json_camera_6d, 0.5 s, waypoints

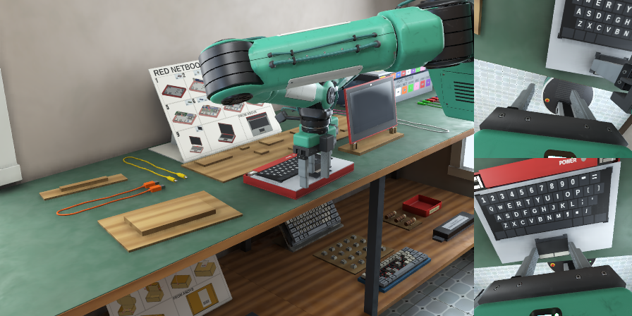R 216 17 1508, 4 94 33, 68 -27 68, 63. L 189 48 1388, 4 94 33, 69 -26 67, 74. Base. Camera 582, -3 -94 -34
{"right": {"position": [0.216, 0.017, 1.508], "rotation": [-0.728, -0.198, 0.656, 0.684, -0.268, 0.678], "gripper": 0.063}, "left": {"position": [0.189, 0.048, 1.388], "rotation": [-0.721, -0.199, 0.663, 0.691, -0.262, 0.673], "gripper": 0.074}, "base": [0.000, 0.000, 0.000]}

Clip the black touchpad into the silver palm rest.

{"right": {"position": [0.214, 0.019, 1.510], "rotation": [-0.727, -0.184, 0.662, 0.685, -0.270, 0.677], "gripper": 0.054}, "left": {"position": [0.189, 0.048, 1.389], "rotation": [-0.723, -0.209, 0.659, 0.690, -0.268, 0.672], "gripper": 0.074}, "base": [0.000, 0.000, 0.000]}
